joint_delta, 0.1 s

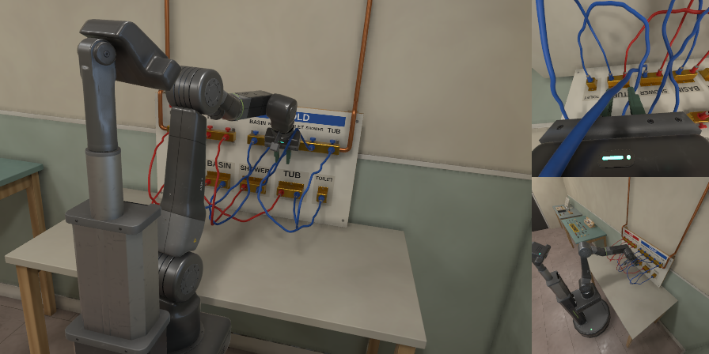R joints 13 19 74 10 58 -17, 604 -160 1125, 51 3 -86, -2 100 2, 27. Torso joints 396. Base. Camera -702 -380 1531, 92 19 -34, 23 -97 6

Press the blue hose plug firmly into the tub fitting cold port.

R511494469524569479508 T501 B501500500
